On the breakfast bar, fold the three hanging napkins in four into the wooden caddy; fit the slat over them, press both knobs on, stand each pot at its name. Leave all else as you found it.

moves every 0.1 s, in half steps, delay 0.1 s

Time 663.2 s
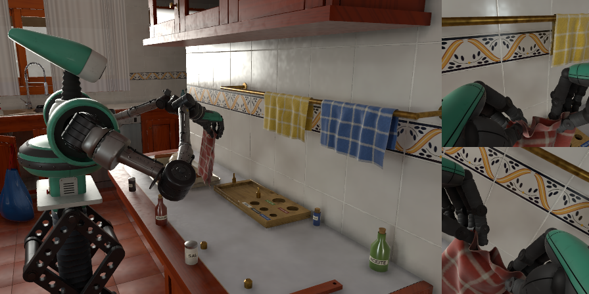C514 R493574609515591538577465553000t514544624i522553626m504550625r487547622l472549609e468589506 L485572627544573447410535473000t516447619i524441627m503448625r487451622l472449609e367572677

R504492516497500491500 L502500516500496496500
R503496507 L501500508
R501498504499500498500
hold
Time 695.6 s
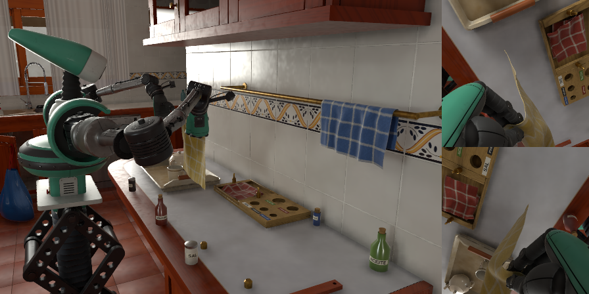C514 R481562578483521596508598480000t514547624i521554626m503547626r487547622l472549609e459549461 L456561628567521428512402482000t515451622i523446627m505450624r487453622l473451609e348544680

hold
hold
hold
hold
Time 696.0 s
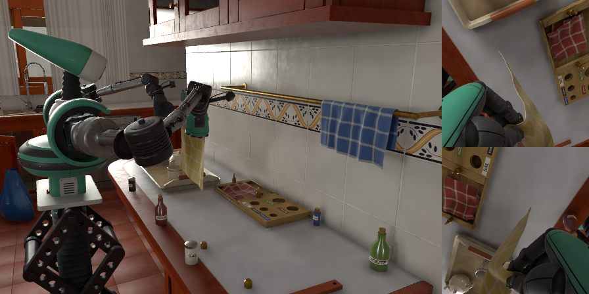C514 R481562578483521596508598480000t514547624i521554626m503547626r487547622l472549609e459549461 L457561628567521428512402482000t515451622i523446627m505450624r487453622l473451609e348544680

hold
hold
hold
hold
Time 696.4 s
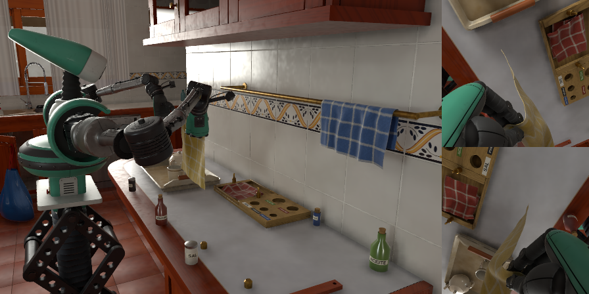C514 R481562578483521596508598480000t514547624i521554626m503547626r487547622l472549609e459549461 L456561628567521428512402482000t515451622i523446627m505450624r487453622l473451609e348544680

hold
hold
hold
hold
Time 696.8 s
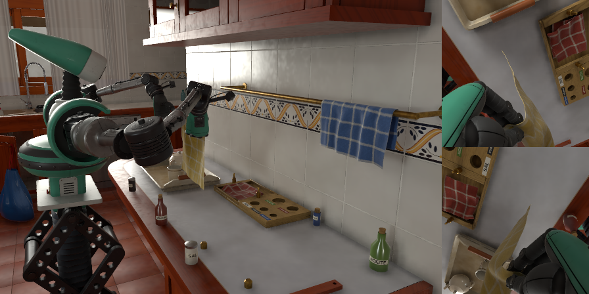C514 R481562578483521596508598480000t514547624i521554626m503547626r487547622l472549609e459549461 L456561628567521428512402482000t515451622i523446627m505450624r487453622l473451609e348544680

hold
hold
hold
hold
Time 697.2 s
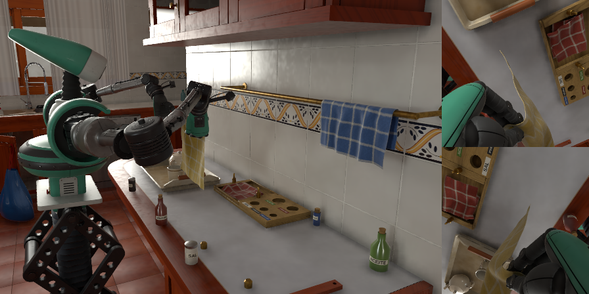C514 R481562578483521596508598480000t514547624i521554626m503547626r487547622l472549609e459549461 L456561628567521428512402482000t515451622i523446627m505450624r487453622l473451609e348544680

hold
hold
hold
hold
hold
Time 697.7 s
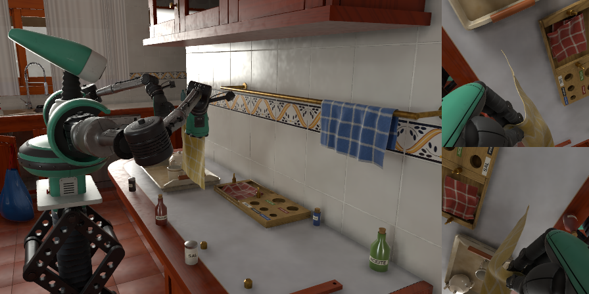C514 R481562578483521596508598480000t514547624i521554626m503547626r487547622l472549609e459549461 L456561628567521428512402482000t515451622i523446627m505450624r487453622l473451609e348544680

R497504499 L497504499
R494508496 L494508496
R490516491499500503500 L491518493499500503500
R487526488498500505500 L488526490498500505500
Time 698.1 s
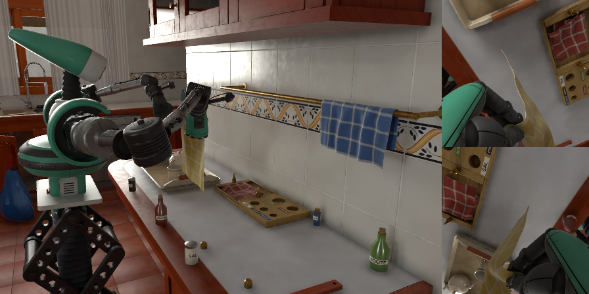C514 R481563578483521596507598480000t514547624i521554626m503547626r487547622l472549609e458549460 L456563627567521428512402482000t515451622i523446627m505450624r487453622l473451609e348544680

R484538485495500508500 L484538487498500507500
R482546481495502508500 L484546485497502510500
R483550483493500509500 L484552487498502511500
R486550484493500509500 L487552488498500511500
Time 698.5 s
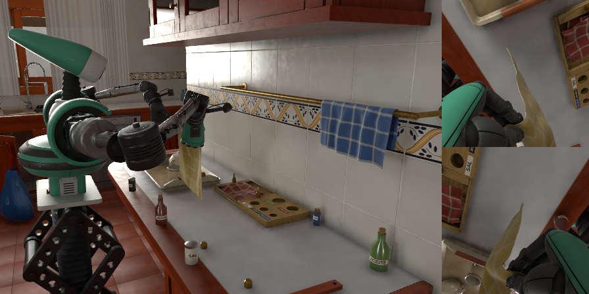C514 R477571574483523596502597477000t514547623i521554626m503547626r487547622l472549609e455551457 L453571624565523427517403484000t515451622i523446627m505450624r487453622l473451609e346546681

R491552488493500509500 L492552490496500512500
R496554489493500509500 L497554491496502512500
R501556491492500512500 L501556491497502514500
R504556492490500512500 L504556492497500514500
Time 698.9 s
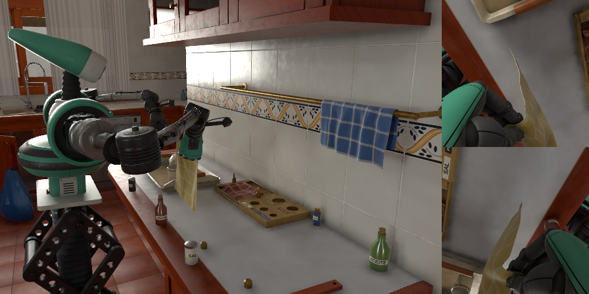C514 R476583572481527594496596472000t514547623i521554626m503547626r487547622l472549609e454553456 L451583622562527426525404486000t515451622i523446627m505450624r487453622l473451609e347548681

R507550497490500512500 L507550497497498514500
R514542503490502512500 L514542503495498515500e530498501
R527536516490504512500 L528534513496496517500
R543532523490504512500 L544530522496496517500
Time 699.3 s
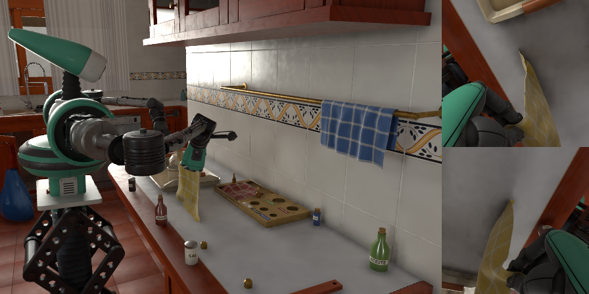C514 R478593572479532592487593465000t514548623i521554626m503547626r487547622l472549609e456555458 L453593622560531426535407490000t515451622i523446627m505450624r487453622l473451609e353549681

R550530524490504514500 L550530524496496517500
R550530524490502514500e535504547 L549528522496498517500
R545528524490502512500e533502549 L546526521495500515500
R544526522490500512500e533502554 L546526519495500515500
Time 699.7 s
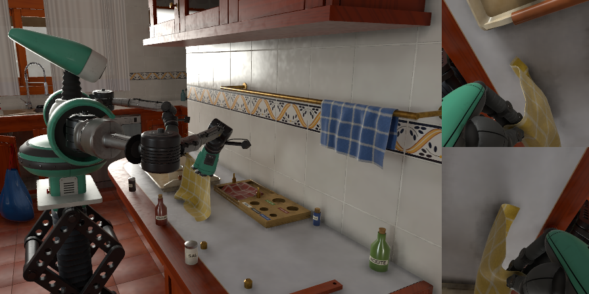C514 R488599577477536590477588459000t514548623i521554626m503547626r487547622l472549609e464557468 L463599627557536426547412493000t515451622i523446627m505450624r487453622l473451609e364549681

R542528521490500514500 L544528520495500515500
R542528521492500514500 L542530521496500517500
R539534520490502512500 L541534519496498517500
R539538518487502511500 L539536518498498518500
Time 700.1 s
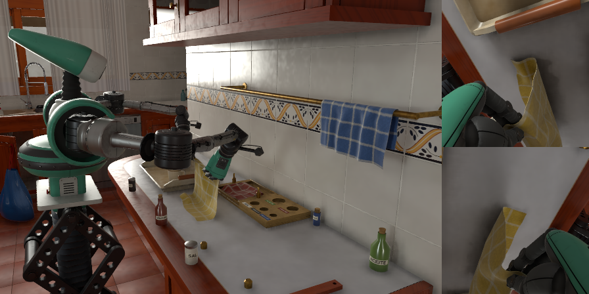C514 R497606581473539588468583454000t514548623i521554626m502548626r487547622l472549609e470558479 L472606632552539424557418496000t515451622i523446627m505450624r487453622l473451609e377551678

R536540516487502511500 L536538516498498518500
R534542517487504511500 L535540515500498517500
R532544518487504511500 L533544515499496515500e559514469
R530546517487504511500 L531546514497496516500
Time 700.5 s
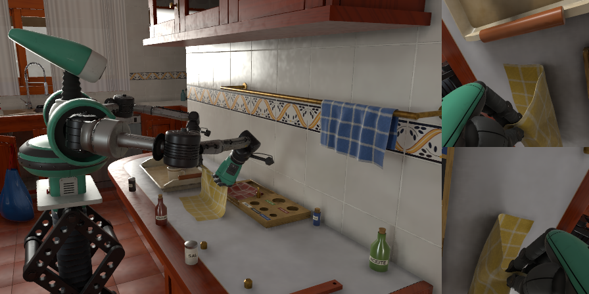C514 R504614585470544585461575447000t514548623i521554626m502548626r487547622l472549609e474561491 L479614635548545425566425498000t515451622i523446627m505450624r487453622l473451609e389555672

R518546508487504511500 L520546508498496518500
R503542501487504511500 L504544499498496518500
R481538490487504511500 L481540490500496517500
R463536482487504511500 L463536482500496517500
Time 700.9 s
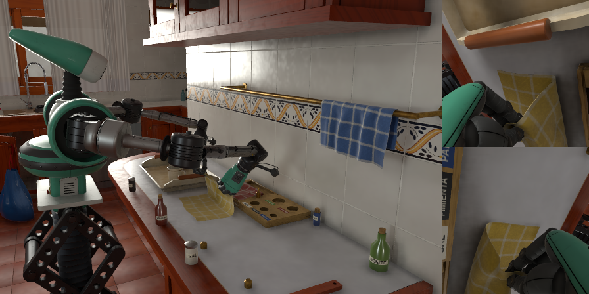C514 R507624586468549581453566441000t514548623i521555626m503547626r487547622l472549609e476565503 L482624636544549425575434501000t515451622i523446627m505450624r487453622l473451609e399559666

R456534478489504511500 L456532478499496515500
R456530480489502511500 L456530480499498513500
R464524484492500507500e500500487 L464526484498500511500
R472518487494500507500 L474520486499500509500
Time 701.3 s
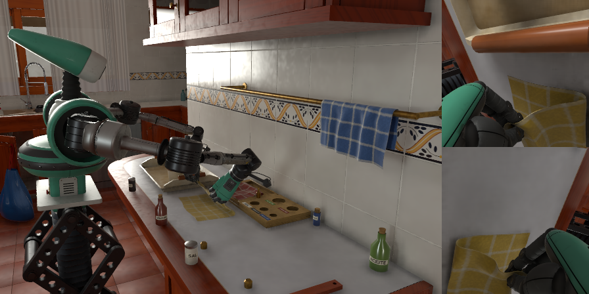C514 R498631582466553577447557437000t514548623i521555627m503547626r487547622l472549609e475568499 L473631632540553426582442503000t515451622i523446627m505450624r487453622l473451609e396562668

R481512490 L481512490498500507500
R486508492497500503500 L487506494
hold
hold
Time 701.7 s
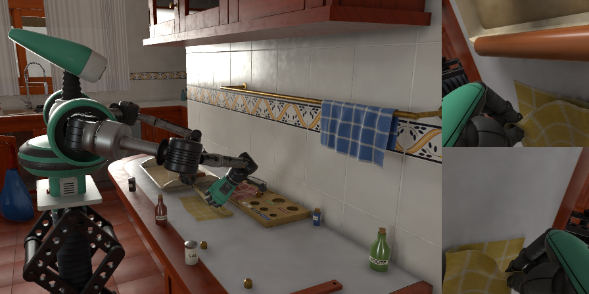C514 R494634580465554576446554436000t514548623i521555627m503547626r487547622l472549609e475568497 L470634630538554425584446503000t516451622i523446627m505450624r487453622l473451609e395563669

hold
hold
R496500500 L498502501
R489502498 L496504500
R480506497498498501500 L490508502499502503500
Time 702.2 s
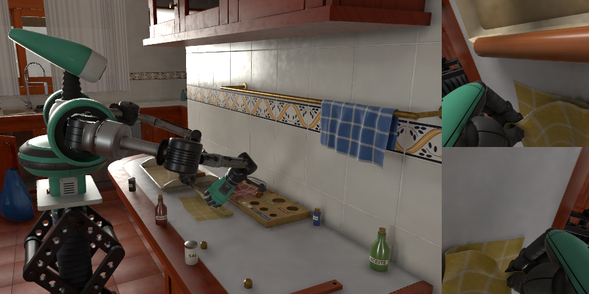C514 R494634580464554576446554436000t514548623i521555627m503547626r487547622l472549609e475568497 L470634630538554425584446503000t516451622i523446627m505450624r487453622l473451609e394563669

R473510497497498503500 L486512503500502504500
R469512497 L485514501500500504500
R469514497497500503500 L484516502500500504500e496498501
R471512496 L484516502
